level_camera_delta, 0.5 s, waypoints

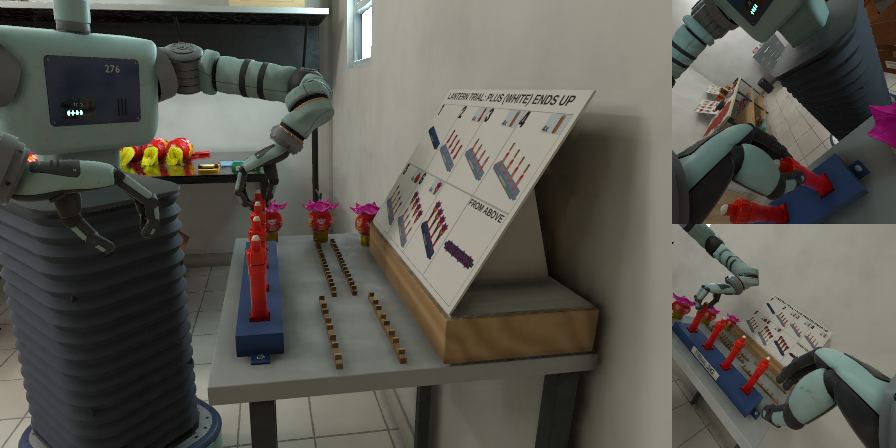R -227 150 483, 26 89 37, 86 -39 34, 30, tips 13 18 105, 18 60 105, 4 61 105. L -146 206 862, -1 100 0, 96 1 27, 16, tips 19 -26 104, 17 -55 105, 3 -54 104. Base. Camera 1107, 0 28 96, 100 0 0

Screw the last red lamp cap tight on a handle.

R500500500500500500499t500499500i500499500m500500500 L500500500500500500505t499503500i500497500m500497500 B500500500
